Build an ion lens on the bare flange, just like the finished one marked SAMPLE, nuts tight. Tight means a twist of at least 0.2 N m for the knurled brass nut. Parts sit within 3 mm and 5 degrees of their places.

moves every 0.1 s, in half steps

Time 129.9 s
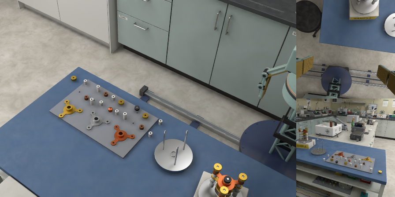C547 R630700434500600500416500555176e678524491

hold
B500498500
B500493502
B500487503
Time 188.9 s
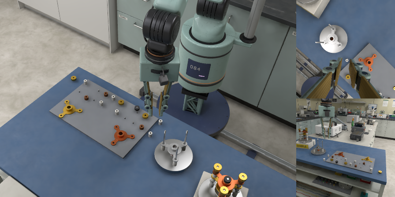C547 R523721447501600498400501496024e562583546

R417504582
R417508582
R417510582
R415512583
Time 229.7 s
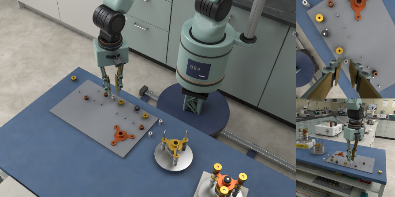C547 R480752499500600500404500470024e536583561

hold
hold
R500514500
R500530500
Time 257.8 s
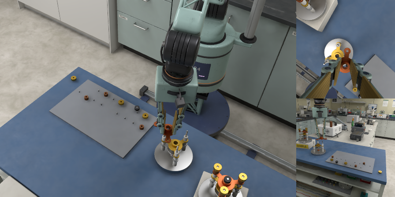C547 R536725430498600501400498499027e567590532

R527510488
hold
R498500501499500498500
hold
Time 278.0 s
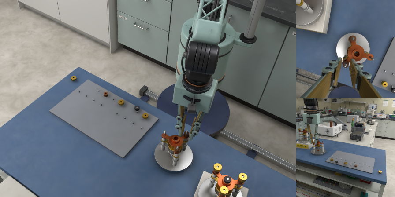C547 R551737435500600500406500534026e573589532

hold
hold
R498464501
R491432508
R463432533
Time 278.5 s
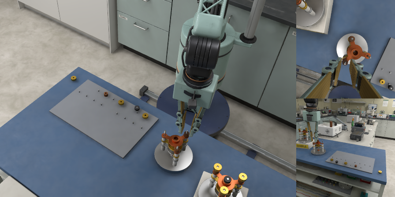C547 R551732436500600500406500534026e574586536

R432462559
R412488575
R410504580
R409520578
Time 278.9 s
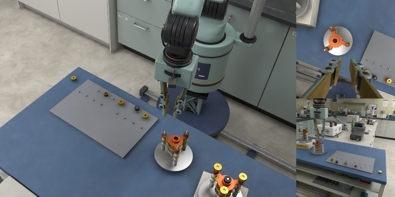C547 R534725451500600499406501534026e567581547

R409524581
R409528578
R410532577
R412534575
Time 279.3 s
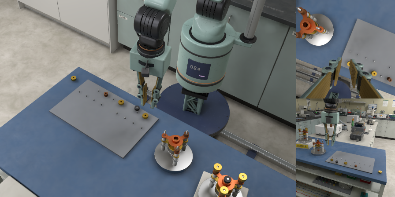C547 R517730465501600499406501534026e558579554

R410536577
R412536575
R412538575
R413540577
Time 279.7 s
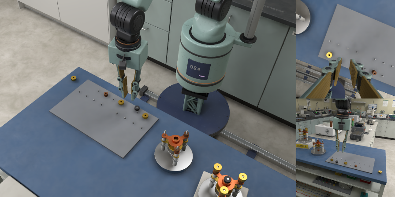C547 R495739484502600499406502534026e547580559

R412542575
R415544573
R420546569
R435538556
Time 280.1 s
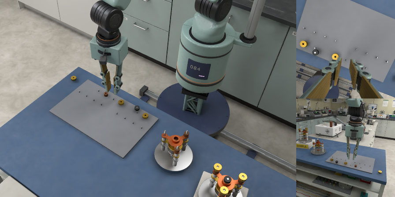C547 R477748500502600499406502534026e535583563

R455528540
R478516521
R492506506
hold
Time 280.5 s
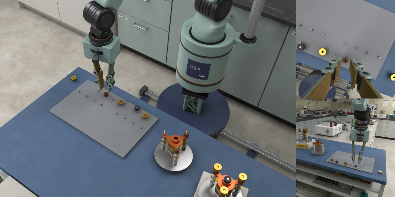C547 R471752505501600500406501534026e531584564

hold
R500514500
R499530498
R499538498
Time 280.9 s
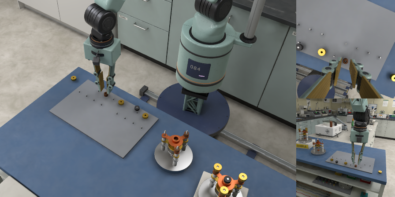C547 R471754505500600500406500534026e530586562

R500534500
R500524500
R500516500
hold
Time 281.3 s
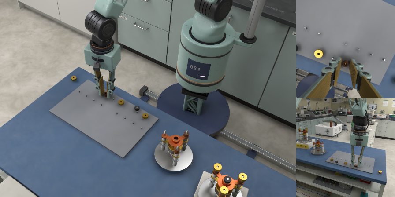C547 R471761505500600501406500534026e527588559

hold
hold
R500500500500500500474
hold
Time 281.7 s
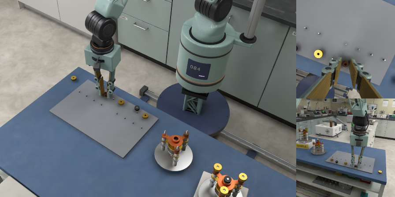C547 R471761505500600500406500534026e527588559

hold
hold
hold
hold
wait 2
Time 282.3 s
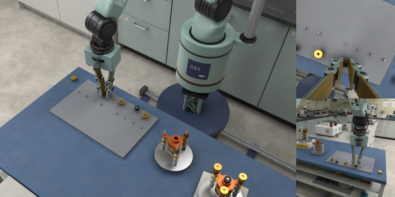C547 R471761505500600500406500534016e527588559

R500480500
R503458497
R514434486
R527424467
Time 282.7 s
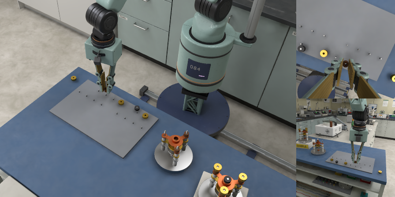C547 R472753504499600500406500534016e532584563

R545426447
R559438433
R567450424
R569454420
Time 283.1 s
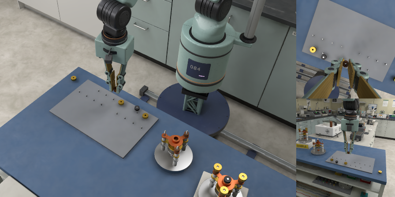C547 R484738491498600501406498534016e543580561

R570462419
R572466417
R573472416
R575474415
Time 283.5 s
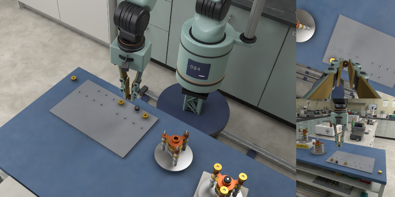C547 R501730471498600501406498534016e552580555

R574480413
R574482413
R574486413
R576490413
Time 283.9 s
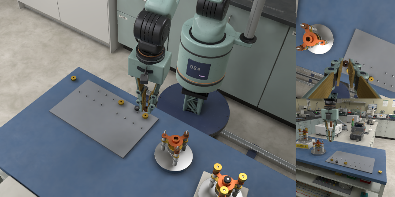C547 R515726454499600502406498534016e559583546

R576500413
R570506419
R556512436
R538516455
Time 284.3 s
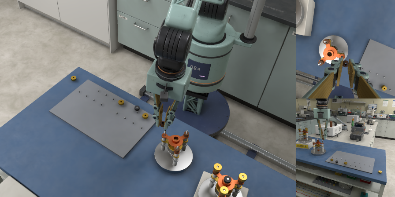C547 R530726438499600502406498534016e564588536

R519512476
hold
hold
hold
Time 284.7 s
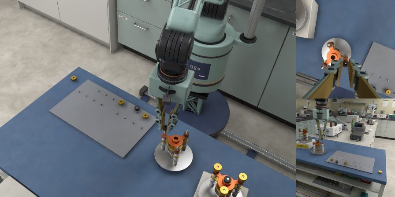C547 R532727435500600500406500534016e565589534

R500504500
R501508502
R500510500
R500510500
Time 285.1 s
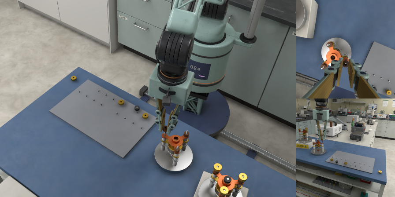C547 R532729435500600500406500534016e565589534

R500512500
R500512500
R500508500
hold
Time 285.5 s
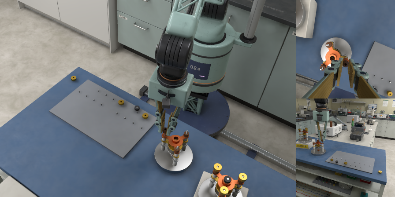C547 R532731435500600500406500534016e564590533

hold
hold
R500516500
R500532500
R500530500
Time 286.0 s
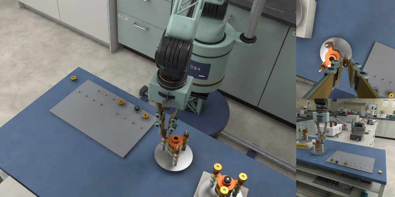C547 R532735435500600501406500534016e564591532

R500514500
R500504500
hold
hold
